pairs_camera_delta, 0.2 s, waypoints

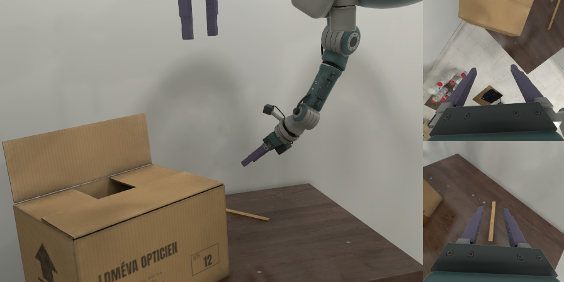R 116 56 1433, -60 53 60, 58 -22 78, 44. L -19 -191 836, 5 96 26, 45 -26 85, 80. Camera 590, -6 -97 -24

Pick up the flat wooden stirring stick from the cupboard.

R: position x=+2 y=+1 z=+3 rotation rx=+0.4 ry=+1.2 rz=+0.1 | L: position x=+0 y=+0 z=+0
